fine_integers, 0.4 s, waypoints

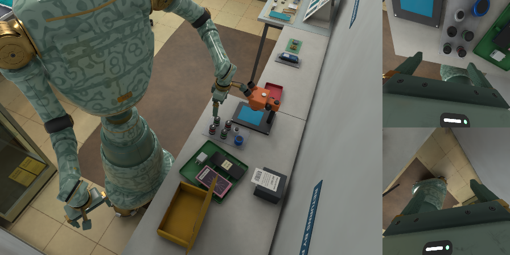R 365 -303 133, 0 0 -100, 0 -100 0, 110. L 272 383 145, 0 0 -100, 45 -89 0, 110. Base. Camera 813 -228 1093, -45 37 -81, 62 79 1
36485,-30272,13252,31413,9,4,11000,27159,38262,14549,-30525,-7225,-22,11000,0,0,0

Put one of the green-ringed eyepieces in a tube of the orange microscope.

36500,-30266,13209,31422,4,-6,11000,27122,38146,13430,-30535,-7225,-14,7000,2,0,0
